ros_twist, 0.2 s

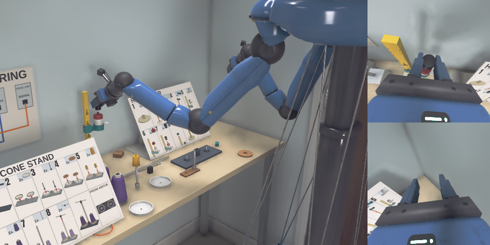R 560 -264 338, 67 -47 -57, -58 -82 0, 52. L 714 471 292, 82 0 -58, -3 -100 -3, 29. Base. Camera -643 1391 822, 64 -68 -36, -73 -69 1

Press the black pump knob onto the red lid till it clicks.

right_twist: {linear: {x: 0.000, y: 0.000, z: 0.000}, angular: {x: 0.00, y: 0.00, z: 0.00}}
right_gripper: {position: 0.052}
left_twist: {linear: {x: 0.001, y: 0.006, z: -0.021}, angular: {x: 0.00, y: 0.00, z: 0.00}}
left_gripper: {position: 0.000}
cmd_vel: {linear: {x: 0.000, y: 0.000}, angular: {z: 0.00}}
